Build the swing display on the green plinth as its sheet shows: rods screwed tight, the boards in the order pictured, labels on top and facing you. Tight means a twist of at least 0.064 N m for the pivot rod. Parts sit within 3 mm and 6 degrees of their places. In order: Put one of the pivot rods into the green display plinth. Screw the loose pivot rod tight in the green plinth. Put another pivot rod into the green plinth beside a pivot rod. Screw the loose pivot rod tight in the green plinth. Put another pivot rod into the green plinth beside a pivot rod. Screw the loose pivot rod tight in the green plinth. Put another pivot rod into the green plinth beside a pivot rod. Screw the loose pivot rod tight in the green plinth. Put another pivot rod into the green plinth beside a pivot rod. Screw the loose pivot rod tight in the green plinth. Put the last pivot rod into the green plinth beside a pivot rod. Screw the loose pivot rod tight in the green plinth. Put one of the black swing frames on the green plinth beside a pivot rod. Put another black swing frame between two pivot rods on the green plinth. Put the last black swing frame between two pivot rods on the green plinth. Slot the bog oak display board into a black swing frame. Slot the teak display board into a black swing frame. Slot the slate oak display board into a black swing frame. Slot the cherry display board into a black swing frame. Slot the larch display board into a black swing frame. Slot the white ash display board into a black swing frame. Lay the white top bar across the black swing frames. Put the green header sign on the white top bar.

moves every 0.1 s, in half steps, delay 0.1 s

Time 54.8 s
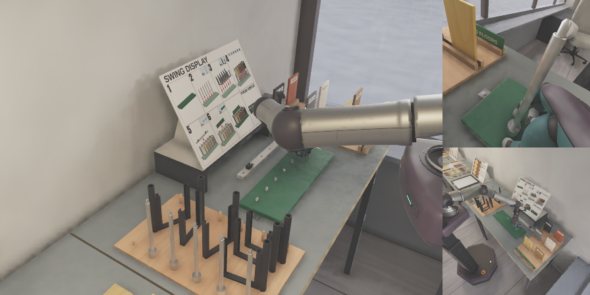C532 R570689548512592537595500469022t514521624i515572626m507544573r490540563l479539558e543614452

Rm500500501r500500502l500500501
Rr500500502l500500501
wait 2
R502486499
R502470499
R501436498e489476488
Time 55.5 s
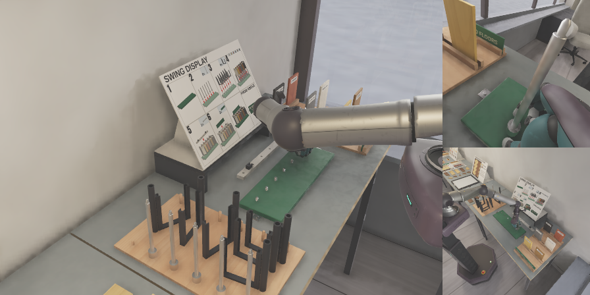C532 R570688548512592537595500469022t514521624i515572626m507544574r490540566l479539560e543613451

R501408498e484458483
R501382498e482444482
R501368498e482432482
R501360498e486430485
R501356496
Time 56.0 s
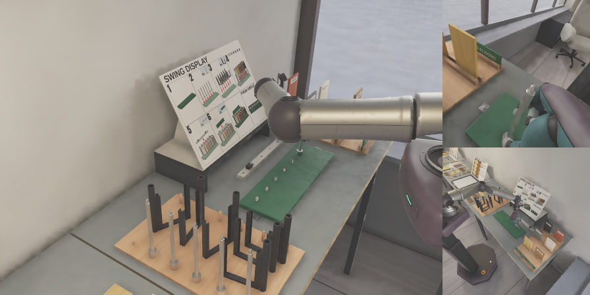C532 R570668548512592537595500469022t514521624i515572626m507544574r490540566l479539560e540602448

R501356496
R498360493
R478380470
R452404444e488456442
R428432420501498498500e485476425
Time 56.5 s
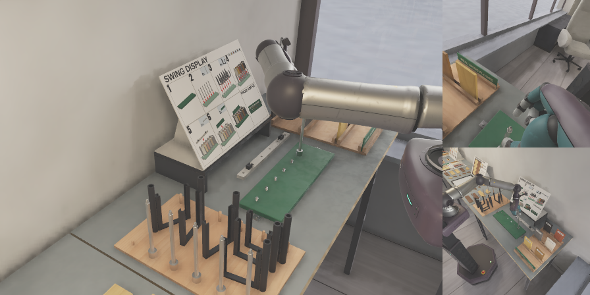C532 R568640545512592537595501469022t514521624i515572626m507544574r490540566l479539560e538588443

R419454409501496498500t501504500i500494499
R428472420498482499500
R442484437494468498500t500504500i500496500
R455492453492458498500t500501500
R457494462493454496500t501507499i501493499m500500499r500500498l500500499
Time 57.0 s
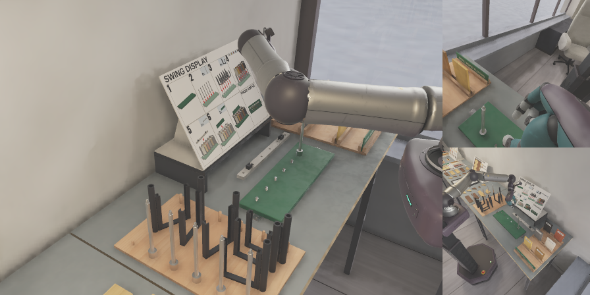C532 R553632530508592537598499480015t515526624i515567625m507544574r490540566l479539560e536584425

R456496466495452494500t500503499i500496499m500500501r500500499l501500500
R453496467496452493500t500510498i501490497m500500498r500501498l501500498e505500428
R449496468498452491500t499498501i499504501m500500501r500500501l500500501
R447496468499452489500l500500501
R443496466501452490500
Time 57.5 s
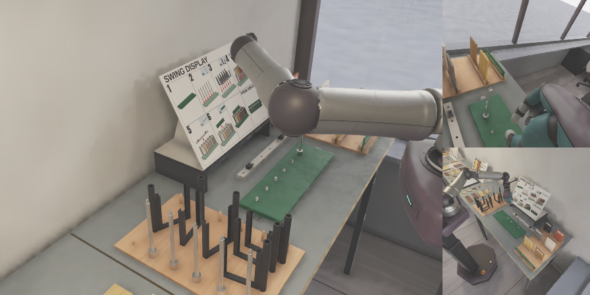C532 R543632523500593536599494514007t515531624i515562625m507544573r490540565l479539559e536584411

R441498461501452490500
R433496453503452490500
R425496444503452490500
R419496436503452490500e523510421
R418498432502452492500
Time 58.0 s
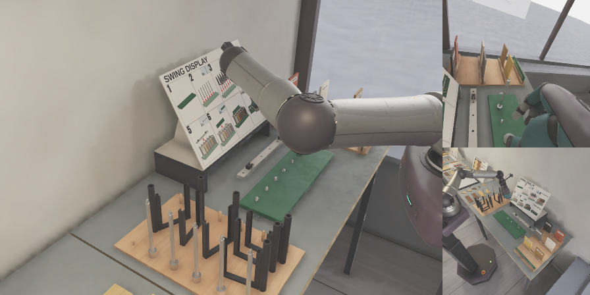C532 R529631514495593536588487546012t515528624i515566625m507544574r490540566l479539560e540583396

R419498428500452492500
R422498427500452494500
R424496425498450493500
R427496424497450495500
R429496423495452494500
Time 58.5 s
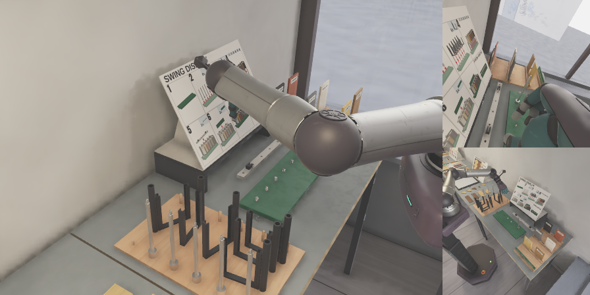C532 R512631499488594533566483573012t515528624i515566625m507544574r490540566l479539560e546582382

R432498419495452494500e534480448
R435496418494452492500
R437496417492452491500
R438496415490452491500
R440496413488454490500
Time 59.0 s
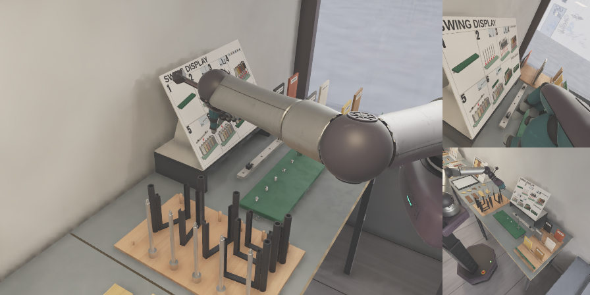C532 R497630482484596524537483592012t515528624i515566625m507544574r490540566l479539560e553576372

R447496418489454488500
R454496424489454488500
R466496433491454489500e524454488
R472498441491452487500e523452494
R478498448491454487500e521452498
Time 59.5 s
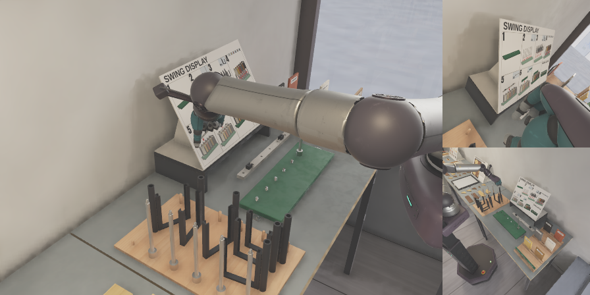C532 R487630465486598512504489599012t515528624i515566625m507544574r490540566l479539560e558566369

R479498452492454485500
R478498454494454486500
R478498454496452486500
R478500456497452489500
R475500457499454489500
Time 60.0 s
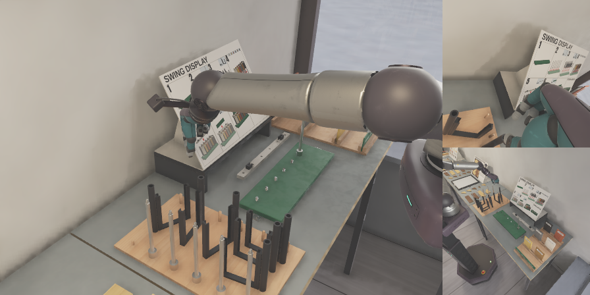C532 R482630454494600504470494595012t515528624i515566625m507544574r490540566l479539560e561556371

R466502452500460492500
R453504442502468494500
R434510426501478498500
R423518414
R423534414500496500500
